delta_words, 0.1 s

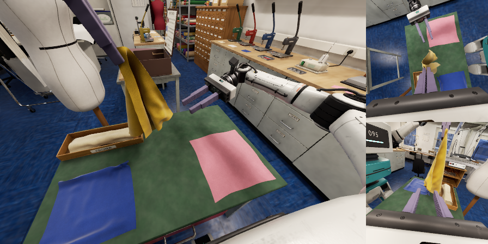R 22 269 376, -84 30 -46, -49 -5 87, 43. L -157 86 316, 24 94 23, 29 15 -94, 2. Base. Head -17 43. Camera 1298, 0 68 73, 100 0 0

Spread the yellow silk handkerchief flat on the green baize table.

R left 11 down 6 away 3 tipnear 4 ccw 4 tipleft 3 open 3 L right 0 tipaway 0 close 1 B500500500
